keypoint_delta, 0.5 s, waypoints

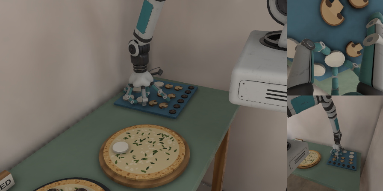R -33 561 996, 0 100 0, -44 0 -90, 49, tips 0 -33 134, 110 -36 132, 19 26 133, -19 26 133, -111 -36 131. Base. Camera 574, -2 47 88, 100 5 0

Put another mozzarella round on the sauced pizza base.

R500480501494501486507501512t500502499i499501501m498498499r502499499l504502504 B500500500
